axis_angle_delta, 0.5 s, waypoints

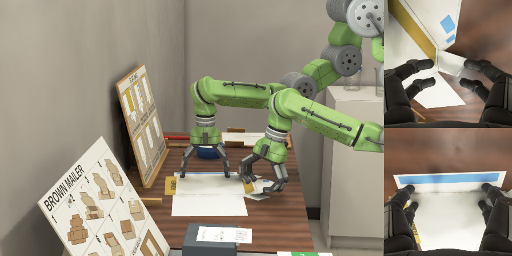R 516 -5 16, 0 0 -100, -99 -10 0, 120, tips 18 -68 147, 18 68 147, -18 68 147, -18 -69 147. L 351 155 25, 27 0 -96, -83 50 -23, 47, tips 19 32 132, 18 -30 130, -18 -30 130, -18 29 130. Base. Camera 359 1881 617, 10 -97 -24, -99 -10 0

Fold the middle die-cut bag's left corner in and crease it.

right position: -0.1 0.0 -0.5; rotation: -0.57 0.07 -0.82 0.4; gripper: 12.0; thumb: -0.1 0.0 0.0; index: 0.0 -0.1 0.1; middle: 0.0 -0.1 0.1; ring: 0.0 0.1 0.0
left position: 2.1 -1.6 2.3; rotation: 0.48 0.85 -0.20 3.8; gripper: 4.1; thumb: -0.1 -0.5 -0.2; index: 0.0 0.0 0.0; middle: 0.0 0.0 0.0; ring: 0.0 0.0 0.0
base: 0.0 0.0 0.0
